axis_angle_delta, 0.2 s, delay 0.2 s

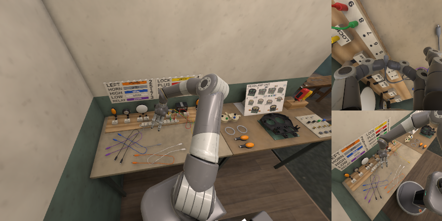R 650 -111 101, 5 14 -99, -72 69 6, 4, tips 0 -16 159, 30 94 177, 0 11 161, -30 94 176. Base. Camera 14 123 890, 64 -29 -71, -41 -91 0

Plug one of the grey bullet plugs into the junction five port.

position: 2.9 -0.9 -1.2; rotation: 0.55 -0.79 -0.29 18.3; gripper: 0.0; thumb: 0.0 1.7 -1.1; index: 0.0 0.0 0.0; middle: 0.0 -2.6 -1.8; ring: 0.0 0.0 0.0
base: 0.0 0.0 0.0
